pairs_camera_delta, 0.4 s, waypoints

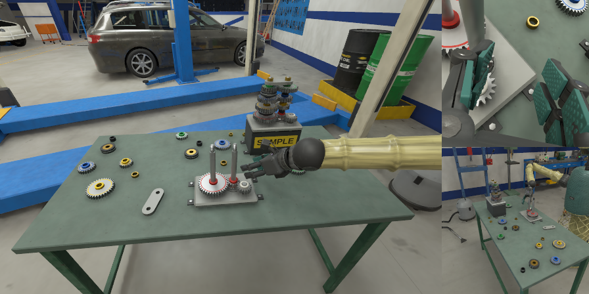R 115 73 708, -51 23 83, 74 -38 56, 56. Base. Head -11 35. Camera 583, 0 -82 -58

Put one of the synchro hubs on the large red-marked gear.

position x=+0 y=-39 z=+79 rotation rx=+0.3 ry=-2.7 rz=-2.3 | base forward=+0 left=+0 turn_left=+0.0
